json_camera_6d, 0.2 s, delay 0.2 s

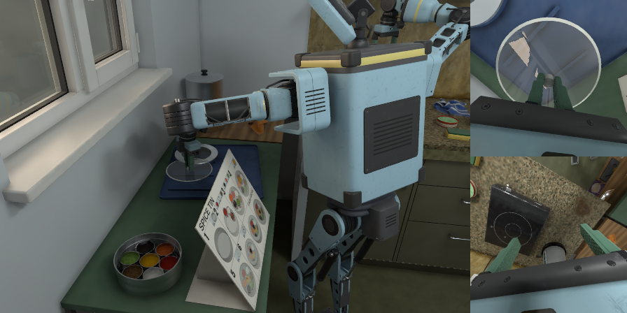R 671 -476 1675, 0 88 48, -87 23 -43, 110. L -183 37 1470, -1 88 48, 58 39 -71, 18. Base. Camera 832, 0 -88 -48
{"right": {"position": [0.671, -0.476, 1.675], "rotation": [0.488, 0.418, -0.766, -0.873, 0.229, -0.431], "gripper": 0.110}, "left": {"position": [-0.183, 0.037, 1.470], "rotation": [0.816, -0.267, 0.513, 0.578, 0.394, -0.715], "gripper": 0.018}, "base": [0.000, 0.000, 0.000]}

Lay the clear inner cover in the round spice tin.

{"right": {"position": [0.671, -0.476, 1.675], "rotation": [0.488, 0.418, -0.766, -0.873, 0.229, -0.431], "gripper": 0.110}, "left": {"position": [-0.196, 0.068, 1.379], "rotation": [0.816, -0.268, 0.513, 0.578, 0.388, -0.718], "gripper": 0.000}, "base": [0.000, 0.000, 0.000]}
